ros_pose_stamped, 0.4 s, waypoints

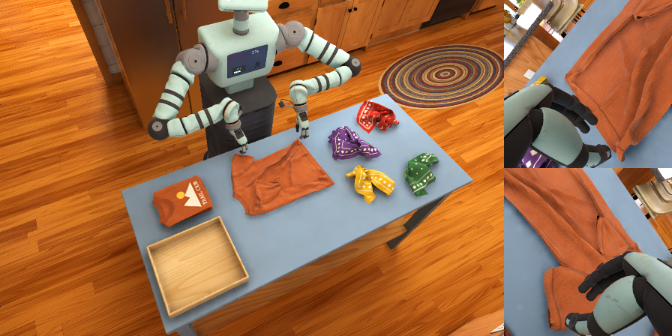R 337 -142 920, -17 -3 -98, 97 17 -18, 27, tips 13 20 104, 18 59 105, 4 59 105. L 379 142 920, -5 0 -100, -100 0 5, 27, tips 13 -20 105, 18 -59 106, 3 -59 105. Base. Camera 1179 -522 2098, -50 27 -82, 43 90 3
right_pose: {position: {x: 0.3374, y: -0.1420, z: 0.9199}, orientation: {x: -0.641, y: -0.763, z: 0.068, w: 0.055}}
right_gripper: {position: 0.0265}
right_thumb: {thumb_x: 0.0127, thumb_y: 0.0198, thumb_z: 0.1042}
right_index: {index_x: 0.0179, index_y: 0.0588, index_z: 0.1053}
right_middle: {middle_x: 0.0035, middle_y: 0.0590, middle_z: 0.1051}
left_pose: {position: {x: 0.3792, y: 0.1419, z: 0.9196}, orientation: {x: 0.706, y: -0.708, z: -0.015, w: 0.017}}
left_gripper: {position: 0.0265}
left_thumb: {thumb_x: 0.0128, thumb_y: -0.0197, thumb_z: 0.1046}
left_index: {index_x: 0.0178, index_y: -0.0590, index_z: 0.1055}
left_middle: {middle_x: 0.0032, middle_y: -0.0587, middle_z: 0.1055}
base: {forward: 0.0000, left: 0.0000, turn_left: 0.000}

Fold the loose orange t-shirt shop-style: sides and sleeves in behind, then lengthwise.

right_pose: {position: {x: 0.3264, y: -0.1424, z: 0.9239}, orientation: {x: -0.641, y: -0.763, z: 0.067, w: 0.053}}
right_gripper: {position: 0.0263}
right_thumb: {thumb_x: 0.0125, thumb_y: 0.0198, thumb_z: 0.1045}
right_index: {index_x: 0.0182, index_y: 0.0583, index_z: 0.1056}
right_middle: {middle_x: 0.0037, middle_y: 0.0586, middle_z: 0.1053}
left_pose: {position: {x: 0.3677, y: 0.1423, z: 0.9238}, orientation: {x: 0.706, y: -0.708, z: -0.011, w: 0.011}}
left_gripper: {position: 0.0267}
left_thumb: {thumb_x: 0.0128, thumb_y: -0.0192, thumb_z: 0.1046}
left_middle: {middle_x: 0.0032, middle_y: -0.0582, middle_z: 0.1048}
base: {forward: -0.0325, left: 0.0000, turn_left: 0.000}
